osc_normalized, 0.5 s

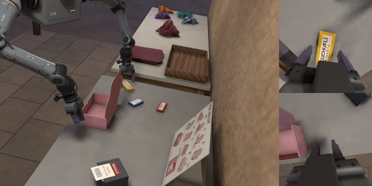R 476 -224 136, 30 16 -94, 46 -89 -1, 40. L 262 404 43, 24 -9 -97, -36 -93 0, 87. Base. Camera 1333 -995 1013, -48 71 -51, 78 62 12

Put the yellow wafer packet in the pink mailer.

[0.000, 0.000, 0.000, 0.000, 0.000, 0.000, 0.15, 0.001, -0.001, -0.135, -0.006, 0.001, -0.001, -0.37, 0.000, 0.000, 0.000]
